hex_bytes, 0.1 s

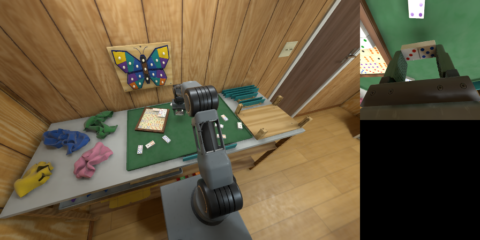R -4 602 611, 0 100 0, 100 0 1, 56. Base. Camera 689, 0 75 67, 100 0 0

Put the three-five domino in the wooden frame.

8807008057F27F65AC830800800800
